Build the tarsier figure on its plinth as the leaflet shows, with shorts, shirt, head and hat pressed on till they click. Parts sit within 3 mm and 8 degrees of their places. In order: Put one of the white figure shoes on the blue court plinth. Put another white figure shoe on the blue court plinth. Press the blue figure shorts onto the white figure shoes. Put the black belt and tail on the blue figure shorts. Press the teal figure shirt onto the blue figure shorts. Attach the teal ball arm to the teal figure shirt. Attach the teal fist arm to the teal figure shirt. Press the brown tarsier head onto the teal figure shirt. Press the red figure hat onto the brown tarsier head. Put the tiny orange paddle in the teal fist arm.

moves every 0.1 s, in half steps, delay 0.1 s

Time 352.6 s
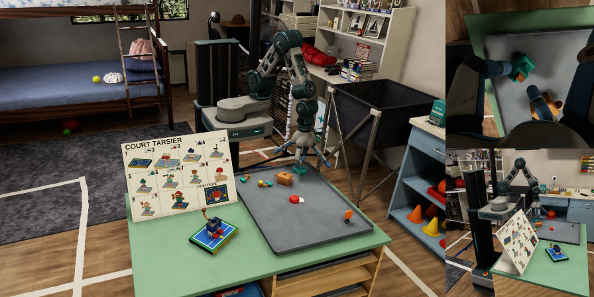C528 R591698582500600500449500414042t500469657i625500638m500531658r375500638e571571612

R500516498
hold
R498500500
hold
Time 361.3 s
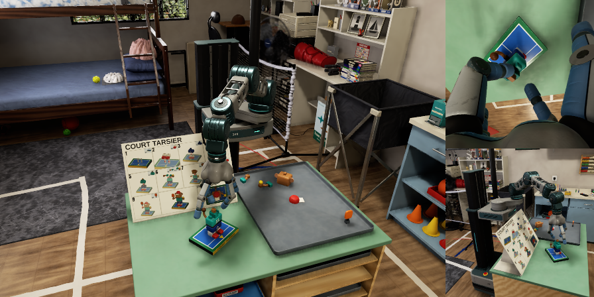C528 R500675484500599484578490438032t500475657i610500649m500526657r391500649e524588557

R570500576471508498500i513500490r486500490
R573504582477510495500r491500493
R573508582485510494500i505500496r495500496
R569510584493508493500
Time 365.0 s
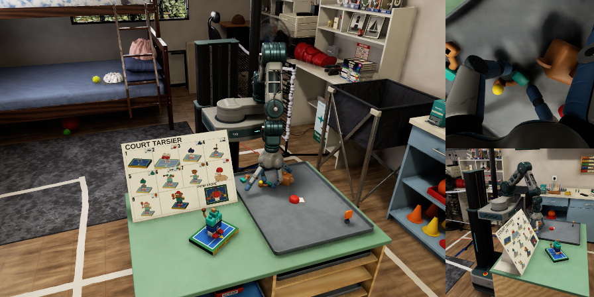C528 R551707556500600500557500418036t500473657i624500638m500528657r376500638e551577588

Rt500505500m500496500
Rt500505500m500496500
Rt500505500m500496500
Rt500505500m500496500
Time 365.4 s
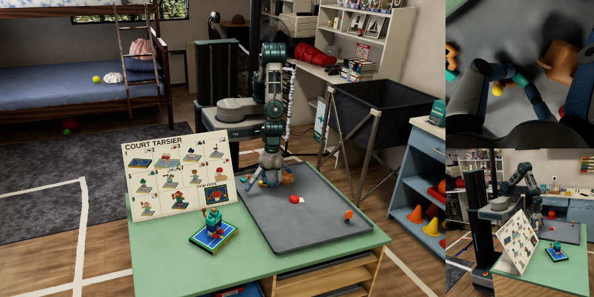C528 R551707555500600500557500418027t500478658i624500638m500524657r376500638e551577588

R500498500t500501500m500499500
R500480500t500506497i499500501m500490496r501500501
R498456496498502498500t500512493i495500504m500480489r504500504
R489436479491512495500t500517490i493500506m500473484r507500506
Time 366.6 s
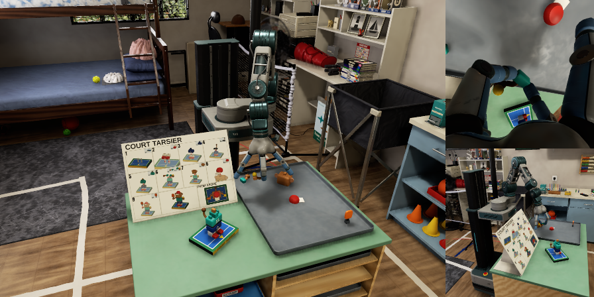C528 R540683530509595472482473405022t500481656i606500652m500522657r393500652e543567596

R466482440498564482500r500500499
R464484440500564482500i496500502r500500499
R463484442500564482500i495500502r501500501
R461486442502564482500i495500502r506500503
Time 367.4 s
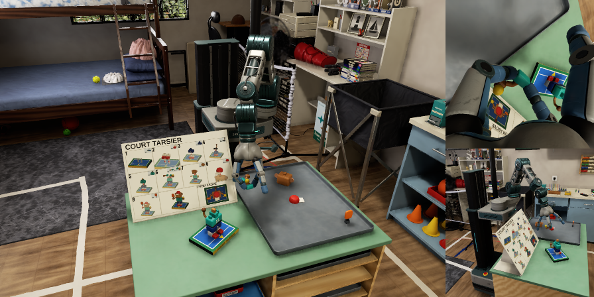C528 R523677505504594466407490464022t500481656i598500656m500522657r399500654e536570581

R451492450506564481500e479516462
R449494450508564483500
R447494450512564484500
R447496450517562488500
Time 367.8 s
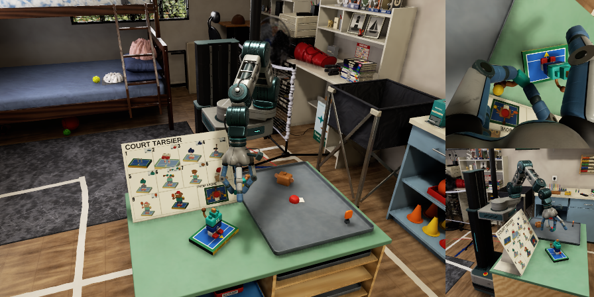C528 R512675495501596472401504511022t500481656i597500656m500522657r402500656e531574571

R445500448521562489500
R445504448527560491500
R445508450529554492500
R457518461526538495500
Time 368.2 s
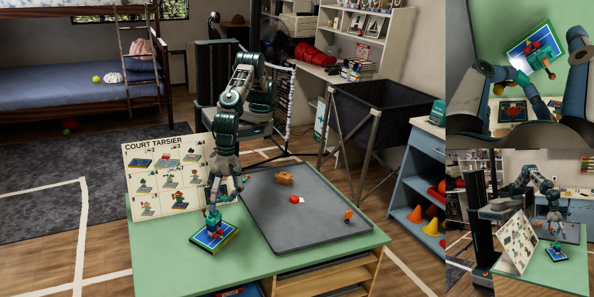C528 R500676485499600491416504553022t500481656i597500656m500522657r402500656e523582553

R473524477518520498500
R487516490508506499500
hold
hold
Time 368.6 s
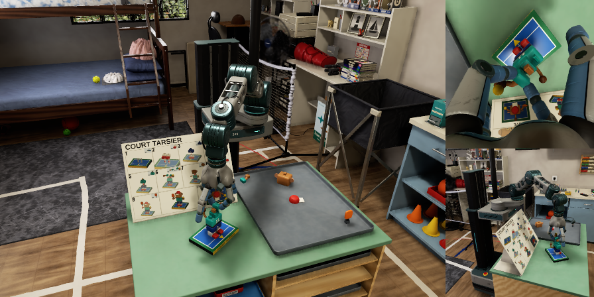C528 R496679482500600500421500561022t500481656i597500656m500522657r402500656e519588545

hold
R500500500500500500500
R500502500502500500500
R500504498511500493500
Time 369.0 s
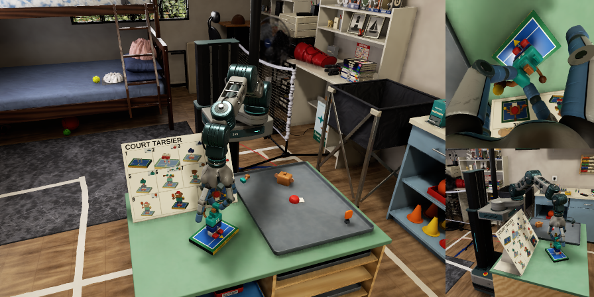C528 R496679482500600500421500561022t500481656i597500656m500522657r402500656e519588545

R500506496519498488500
R498504496515498490500
hold
R502504502
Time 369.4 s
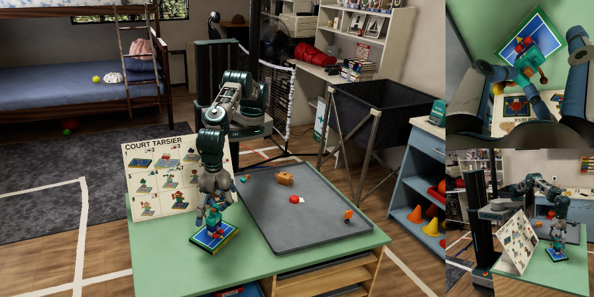C528 R496680481506599510420499560022t500481656i597500656m500522657r402500656e514592540

R500510500
R498512498
R500510500
hold
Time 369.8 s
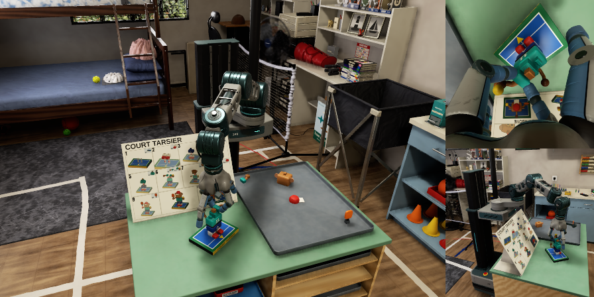C528 R496682481506599509420499560022t500481656i597500656m500522657r402500656e514593540

hold
hold
R500508500
R500514500
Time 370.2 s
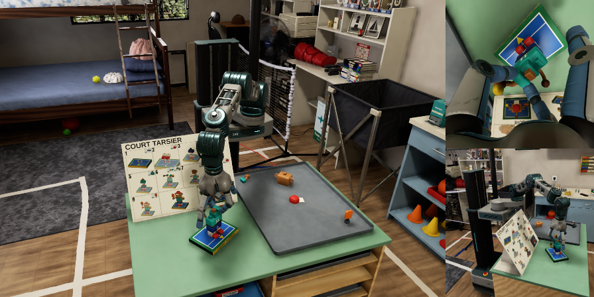C528 R496683481506599509420499560022t500481656i597500656m500522657r402500656e514593540

R500512500
hold
hold
hold
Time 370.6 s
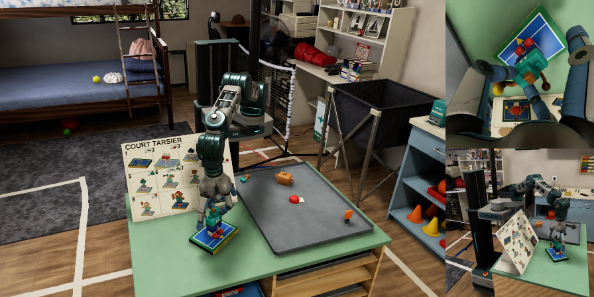C528 R496684481506599509420499560022t500481656i597500656m500522657r402500656e513594539

hold
R500502500
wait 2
R500504500t500511495m500480489
Rt500504498m500493497
Rt500499500m500501500
R500500500t500497500m500503500
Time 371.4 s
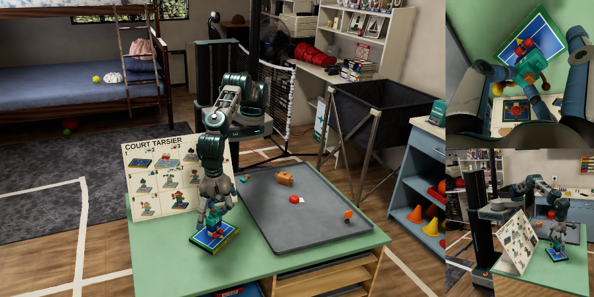C528 R496685481506599509420499560024t500480656i597500656m500523657r402500656e513594539

R500482500t500495500m500505500
R502462502t500481500i513500493m500518500r488500493
R518454514488498501500t500479501i518500490m500519501r485500492e527466539
R533460526478494503500t500485501i520500487m500514501r481500488e544448565
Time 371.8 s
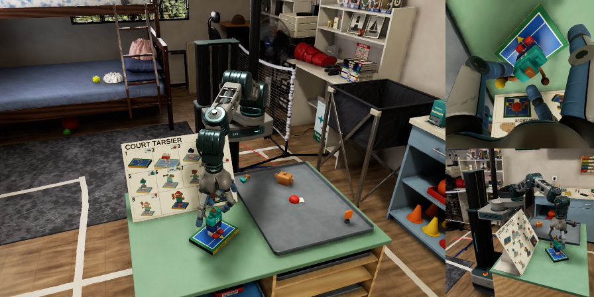C528 R497679482506600506420501560054t500464657i607500651m500536657r394500651e516590543

R549472536470490506500i514500490r485500489e557438584
R554484542468486506500i510500492r488500491e558440590
R560490547470480506500i507500494e558450596
R563490553472476505500r495500496
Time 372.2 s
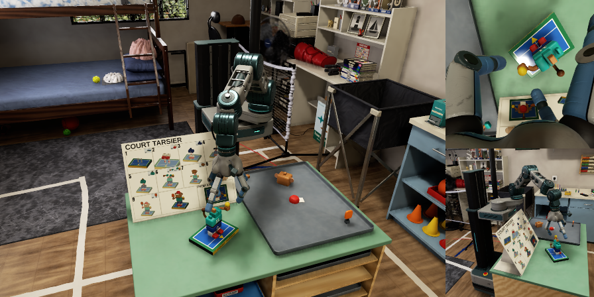C528 R509674490503599484414510549065t500458658i622500640m500542658r378500640e528578562

R564494557474476505500
R566498560476474505500
R567498568483470506500
R564498575491466507500
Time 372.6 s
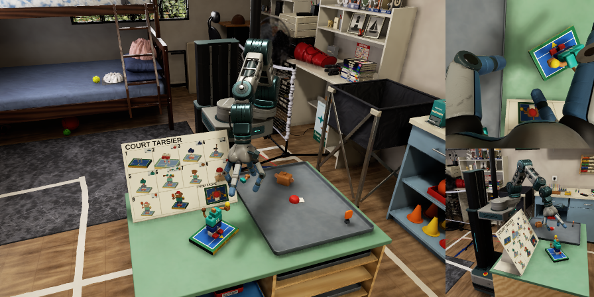C528 R523673503504595468405513529065t500458658i624500638m500542658r376500638e537570580

R556502580497466506500
R549504583501466506500
R539506586503464508500
R527508589503464508500
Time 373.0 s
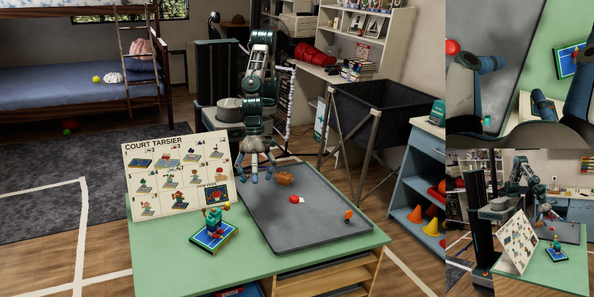C528 R534674521507594467400508503065t500458658i624500638m500542658r376500638e542564594

R516510593503466508500e506486566
R508510596503466510500
R499512601505466511500
R491516602509466511500
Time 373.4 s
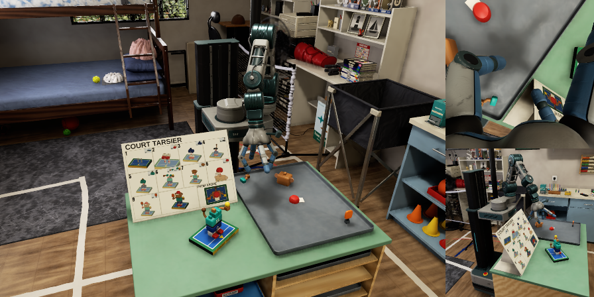C528 R536676542508595471403501477065t500458658i624500638m500542658r376500638e543561607

R483520603511468511500
R478522601511470511500
R476528598513472510500
R477534588513476510500
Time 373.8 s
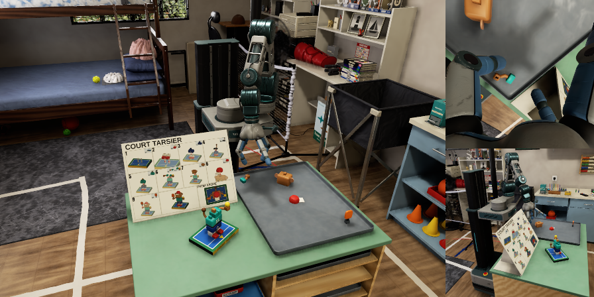C528 R532681564506598480411496455065t500458658i624500638m500542658r376500638e542559616

R482538563509486507500
R489536540504494503500
R494522517
hold
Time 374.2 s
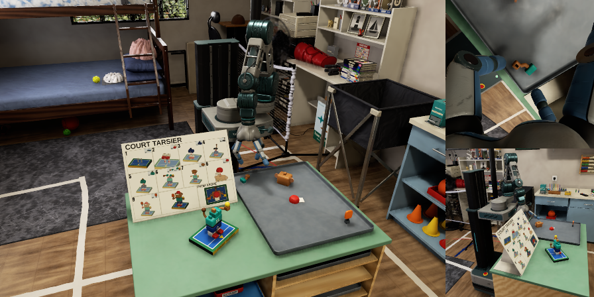C528 R530688574505599484415496448065t500458658i624500638m500542658r376500638e539560615

hold
hold
R500500500
R498502498502500502500
R493514489513500506500e500514472
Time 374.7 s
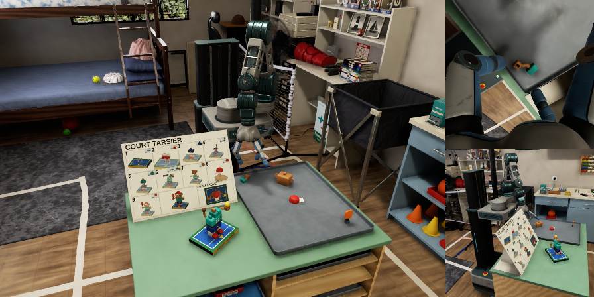C528 R529688573504599485415495448065t500458658i624500638m500542658r376500638e539560615

R487528477526500511500
R486540471532500512500
R487548473530500510500
R490554485519500508500
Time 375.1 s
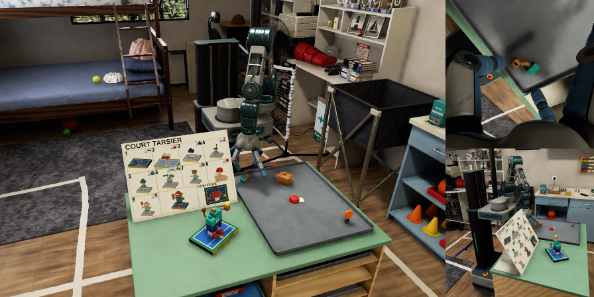C528 R526696569496600505415500448065t500458658i624500638m500542658r376500638e540567598

R495554495509500505500
R500544498
R500532498
R500518500
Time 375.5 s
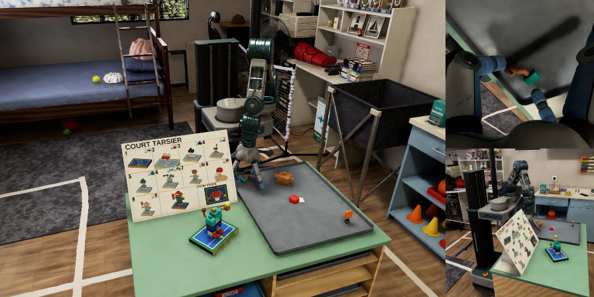C528 R526706568494599510415500448065t500458658i624500638m500542658r376500638e539575588

hold
hold
hold
R500504502t500505500m500494500
R500508500
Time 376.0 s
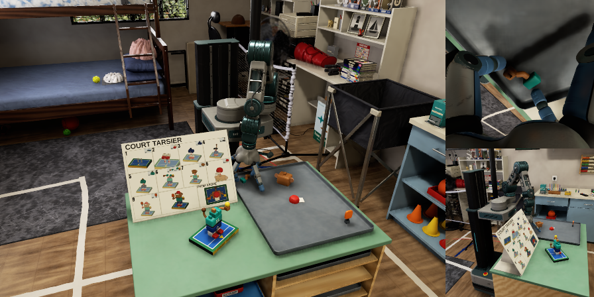C528 R526707568494599509415500448065t500458658i624500638m500542658r376500638e538575588

Rt500505500
Rt500505500m500494500
Rt500505500m500494500
R500498500t500505500
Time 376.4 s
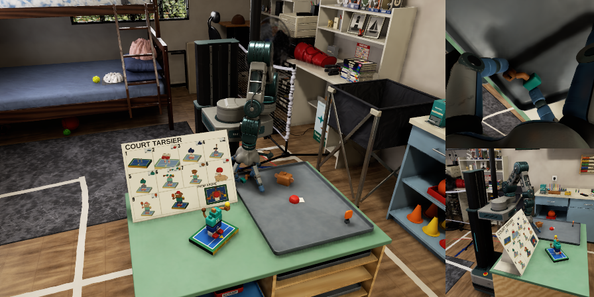C528 R526707568494599509415500448052t500464658i624500638m500536658r376500638e538576587

R502486500498500498500t500503499m500496498
R504472500494502497500t500506497i498500502m500489496r502500502
R509464495485508494500t500509496i494500505m500483493r506500506
R517466488477514491500t500510496i493500506r507500506e497474555
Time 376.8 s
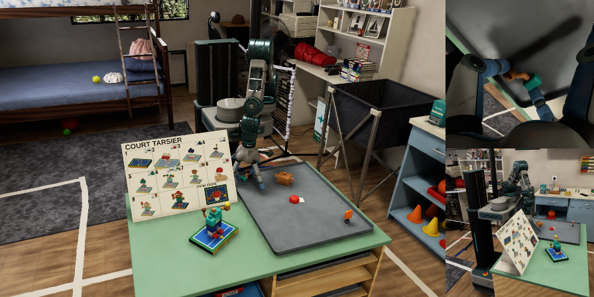C528 R527703568496600505414499449050t500466657i623500639m500535658r377500639e538571592

R522474485474520487500i493500506r508500506e494476547
R525482487474522485500i493500505r507500506e491482537
R526486483476524485500i493500505m500484494r507500505
R528488482480526486500i493500505r507500505
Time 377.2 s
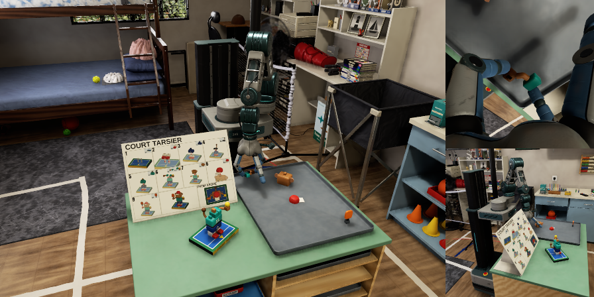C528 R532698564504599486407499462049t500466657i614500646m500534657r386500646e537567601

R532490478490532487500i493500505r507500504
R535492473499534488500i493500505r507500504
R537496473503534490500i495500503r506500504
R537500475505534491500i499500501r507500504
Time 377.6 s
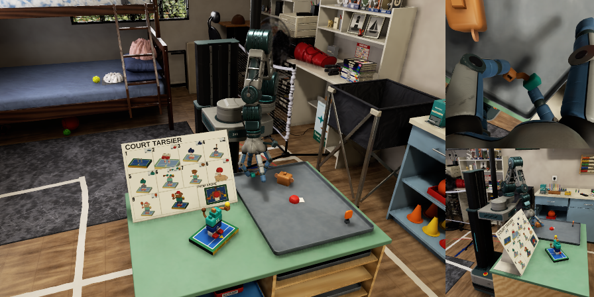C528 R539696559509597479401506486049t500466657i606500652m500534657r394500651e540567600

R535506473511534493500i502500499
R533508474520530496500i501500499r502500501
R527512476526524501500i502500499r501500500
R524518481529520504500r501500500
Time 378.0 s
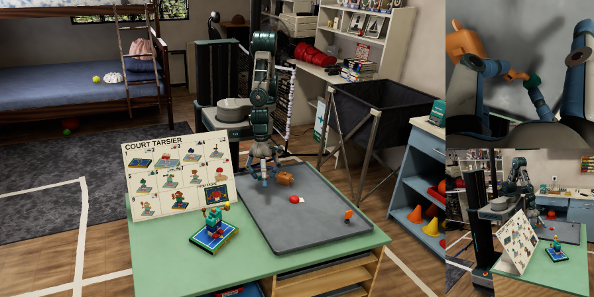C528 R546697554508599488401510510049t500466657i606500652m500534657r399500655e545569592

R522528483529518506500i499500500r502500501
R520534483529514508500i501500500r503500501
R513538488519506506500
R505534495508502503500i498500501
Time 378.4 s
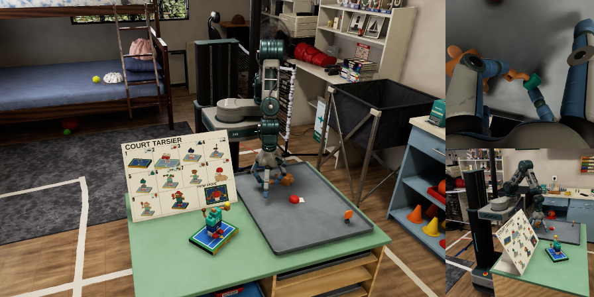C528 R550704550503600508403501523049t500466657i607500651m500534657r401500655e550576579

R500520502502500500500i499500500
R500506500
Ri497500502
Ri494500504
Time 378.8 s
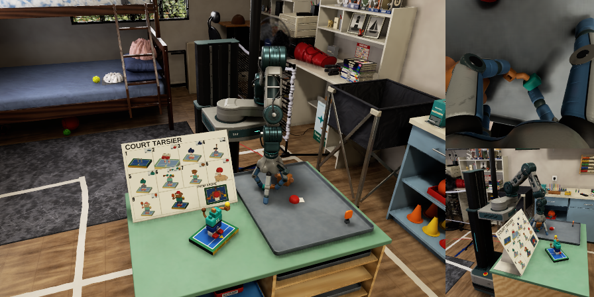C528 R551707550502599510403500524049t500466657i608500650m500534657r403500656e550578577

Rt500507498i496500503m500488496
R500504502t500502500i499500500m500496499
Rt500499500i498500501m500501500
Rt500497500m500503500
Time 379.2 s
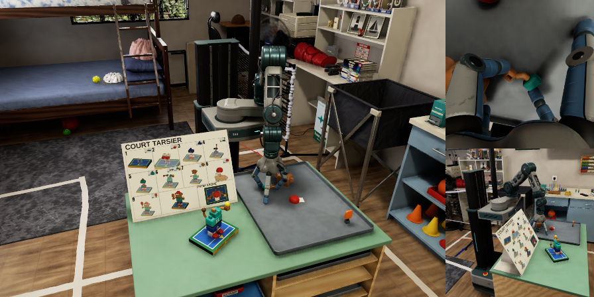C528 R551707550502600509403500524050t500466657i607500651m500534657r403500656e550578577

R500498500t500495500i501500499m500505500
R500480500t500493500i505500497m500508500r488500493
R500460502500496500500i514500490r485500492e502476530
R496454502490480499500t500497500m500504500r481500488e500468548
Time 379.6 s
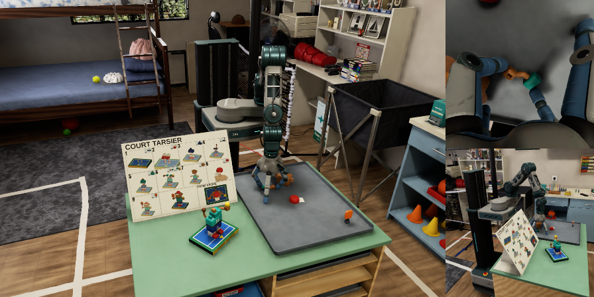C528 R551705550502600509403500523062t500459657i610500649m500540657r398500653e550575580

R493458507481462496500i508500493m500501500r485500489e495462557
R491466507479446497500i506500495r489500491e492468551
R489476507482436500500r493500495e494476547
R489480507488432503500i503500497r495500496e496486533
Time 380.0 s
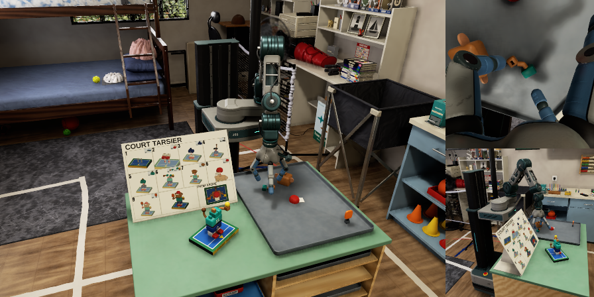C528 R549696551503600497400503492066t500458657i622500640m500543657r380500641e549569591

R491484505495430505500e497492525
R490486503497430504500e496494519
R491486505499430504500
R489484505496432502500
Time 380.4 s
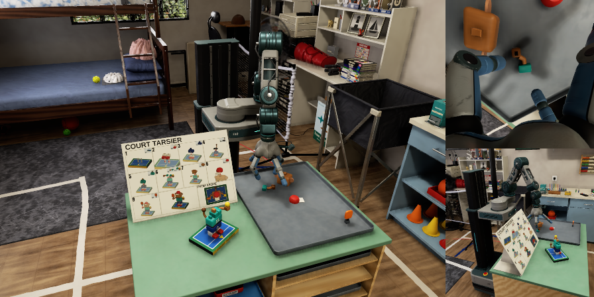C528 R547693552503600494418499443066t500458657i624500638m500543657r376500638e548567596

R489486505490432501500
R489488507482434500500
R491488507476438499500
R491488507471452498500
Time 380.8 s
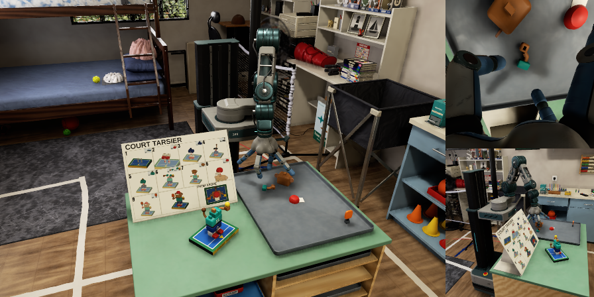C528 R545690554506599486456490411066t500458657i624500638m500543657r376500638e545564602

R493492507473468497500
R495496505484484498500
R498498500494494499500
R500500498
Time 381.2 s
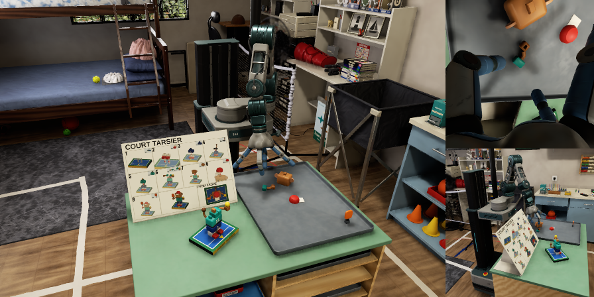C528 R544688554512595473475476406066t500458657i624500638m500543657r376500638e542563606

hold
R500502500502500502500t500506500m500494500
R503516492513500506500t500512500m500488500
R508530481524502511500t500505500m500495500
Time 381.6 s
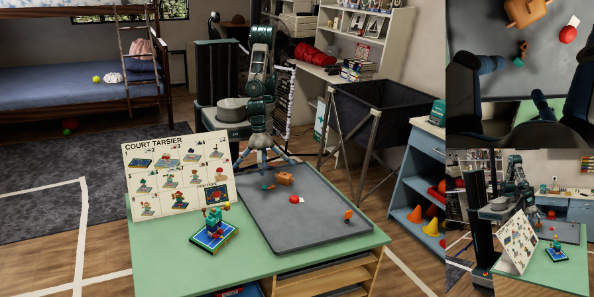C528 R544689554511596474476477406061t500461657i624500638m500540657r376500638e543564604

R511540474530502512500t500503499i499500501m500494499r501500501
R511540476530500512500t500503500i500500499m500496500r500500499
R508540483524500511500t500504499i499500500m500495499r501500500
R506538487515500508500t500507498i496500503m500490497r504500503e515538456
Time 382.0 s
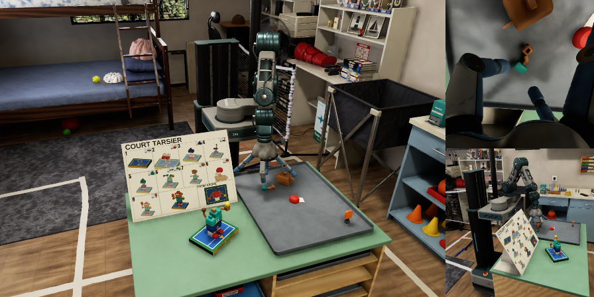C528 R546697550503600495476495403046t500467657i623500639m500532657r377500639e548571589

R503534494508500503500t500501500i501500499m500499500r499500500
R500532500t500501500i501500500m500497499r499500500
R500526498t500496502i503500498m500504502r498500498
R500518500t500501500i499500501m500497500r501500501
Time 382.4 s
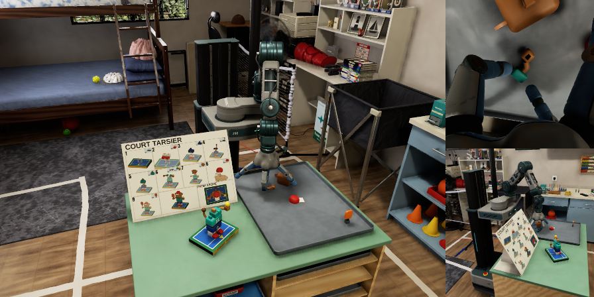C528 R546705549500600501476501403039t500470656i623500639m500528656r376500639e548577583

R500510500t500506498i494500505m500491497r504500503
Rt500501500i500500499m500502501r500500499
Rt500498501i502500498r498500498
hold
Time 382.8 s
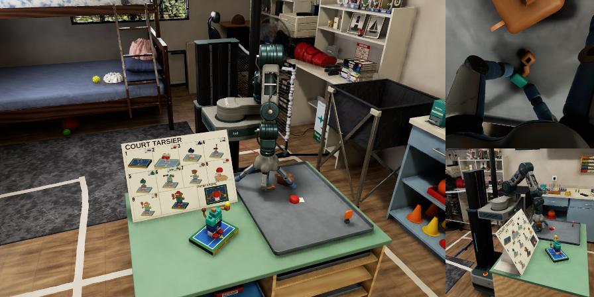C528 R546707549500600500476500403034t500472656i621500640m500525656r378500640e548578582

Rt500503501m500497501
R500502500m500496500
R500506500t500505500m500495500
Rt500505500m500495500
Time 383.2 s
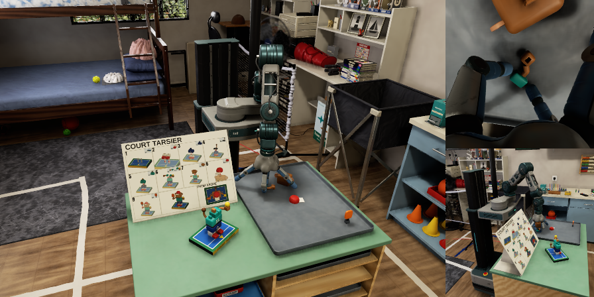C528 R546707549500600500476500403034t500473658i624500638m500526657r375500637e548578582

Rt500505500m500495500
Rt500505500m500495500
Rt500505500m500495500
Rt500506497i498500502m500490496r502500502
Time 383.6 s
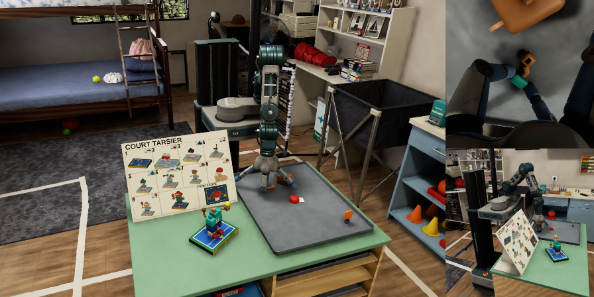C528 R546707549500600500476500403025t500478658i624500638m500522658r375500637e548578582

R500498500t500512493i495500504m500481489r507500506
R500482500t500517490i493500506m500473483
R498460496498500500500i493500505m500474484r507500506
R496438480492504497500i493500505m500474485r507500505
